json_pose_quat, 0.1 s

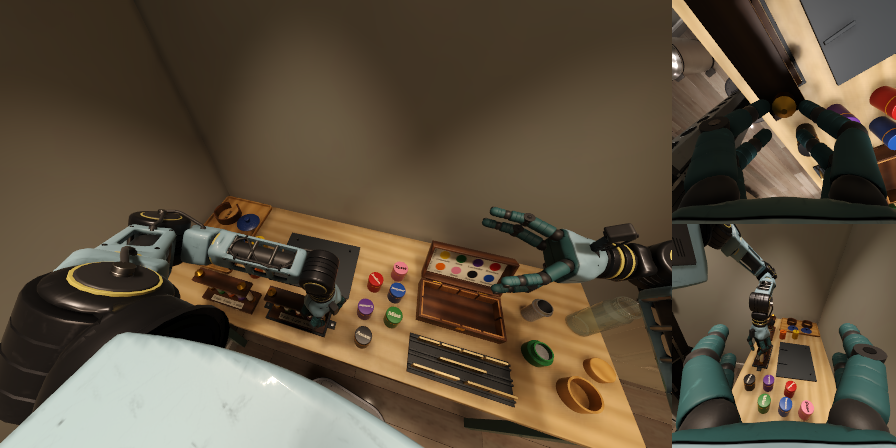R 446 -113 410, -26 96 -12, 95 28 15, 112, tips 19 -66 131, 19 66 131, -19 66 131, -19 -66 131. L 287 160 127, 0 0 -100, 93 -36 0, 29, tips 19 23 131, 19 -22 131, -19 -22 131, -19 22 131. Base. Camera 121 36 747, 56 30 -78, 47 -88 0
{"right": {"position": [0.446, -0.113, 0.410], "rotation": [0.495, -0.410, -0.626, -0.441], "gripper": 0.112, "thumb": [0.019, -0.066, 0.131], "index": [0.019, 0.066, 0.131], "middle": [-0.019, 0.066, 0.131], "ring": [-0.019, -0.066, 0.131]}, "left": {"position": [0.287, 0.160, 0.127], "rotation": [0.002, -0.823, -0.568, 0.001], "gripper": 0.029, "thumb": [0.019, 0.023, 0.131], "index": [0.019, -0.022, 0.131], "middle": [-0.019, -0.022, 0.131], "ring": [-0.019, 0.022, 0.131]}, "base": [0.000, 0.000, 0.000]}

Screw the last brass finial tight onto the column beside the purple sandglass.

{"left": {"position": [0.300, 0.160, 0.127], "rotation": [0.002, -0.570, -0.822, 0.002], "ring": [-0.019, 0.023, 0.131]}}
